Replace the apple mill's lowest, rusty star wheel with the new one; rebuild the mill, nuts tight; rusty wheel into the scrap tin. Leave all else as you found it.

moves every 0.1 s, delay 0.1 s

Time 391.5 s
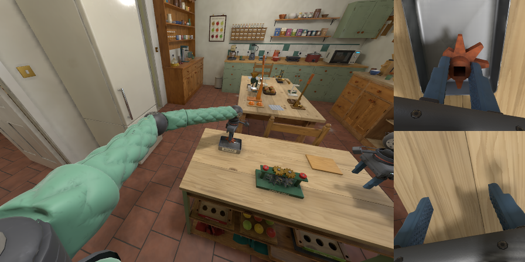C536 R682633341500600500530500595070e688586214 L560654440500600500448500415025e447584381

L499527499
L499534500
L499528499
L498516499
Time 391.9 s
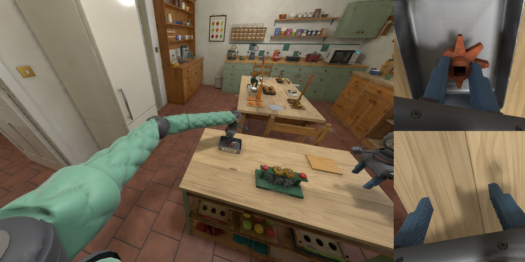C536 R682633341500600500530500595070e688586214 L559667440500600500448499415025e449591379

L498505499
hold
hold
hold
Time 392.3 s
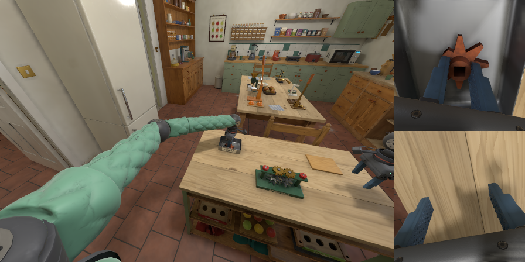C536 R682633341500600500530500595070e688586214 L559670440500600500448500415025e449592379

L499499500500500500515
Le512500499
hold
hold
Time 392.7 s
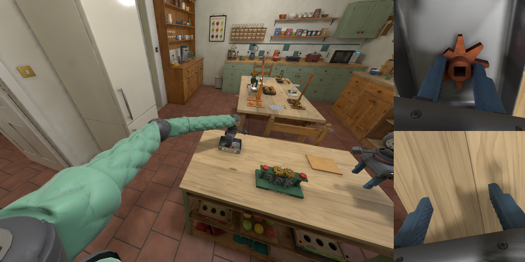C536 R682633341500600500530500595070e688586214 L559670440500600500448500415040e450590379

L499495499
L499479499
L498461499
L498454499
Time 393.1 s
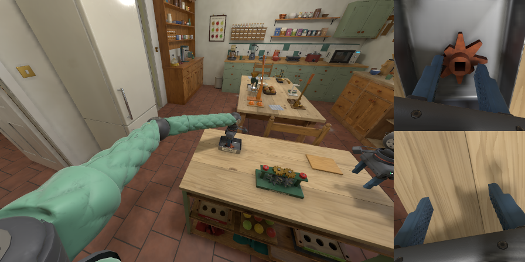C536 R682633341500600500530500595070e688586214 L559659440500600500448500415040e448587380

L499457498e507481504
L500461499
L499463500
L499472499
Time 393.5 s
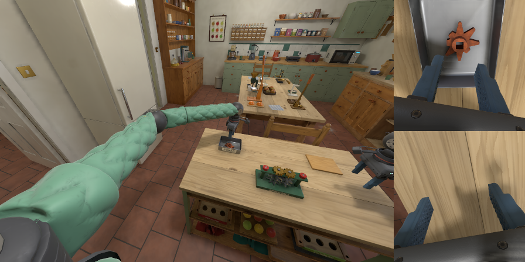C536 R682633341500600500530500595070e688586214 L559644440500600500448500415040e446579382

L499478499
L499488499
hold
hold
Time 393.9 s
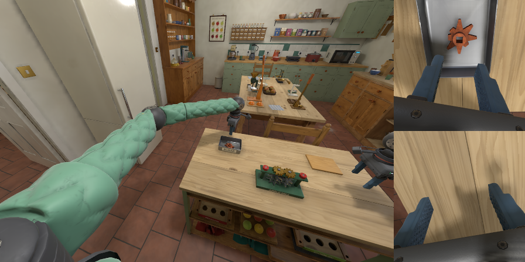C536 R682633341500600500530500595070e688586214 L560640440500600500448500415040e446577382

hold
hold
L498498499
hold
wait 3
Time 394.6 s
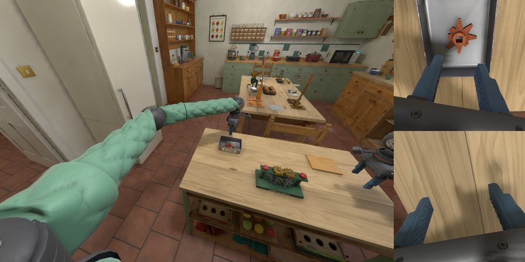C536 R682633341500600500530500595070e688586214 L559640440500600500448500415040e446577382

hold
hold
hold
hold
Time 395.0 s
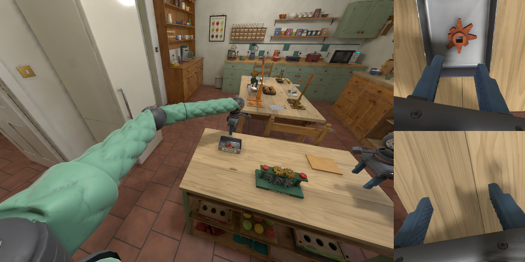C536 R682633341500600500530500595070e688586214 L559640440500600500448500415040e446577382

done
